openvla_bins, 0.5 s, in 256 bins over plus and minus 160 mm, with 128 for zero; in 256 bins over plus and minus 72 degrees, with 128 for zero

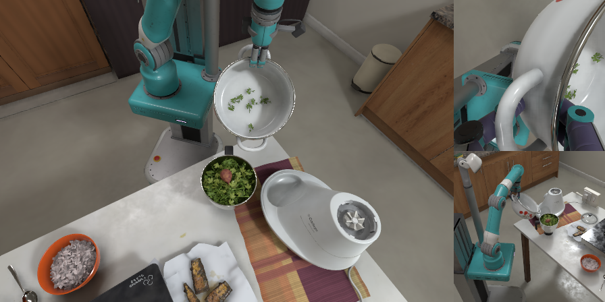R 74 -230 594, -3 36 93, -5 93 -36, 0, tips 0 -10 121, 10 4 123, -10 3 122. Camera 705, 5 -52 -85

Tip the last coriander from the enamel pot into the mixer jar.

125 139 93 147 166 174 0 128 128 128 128 128 128 128 128 128
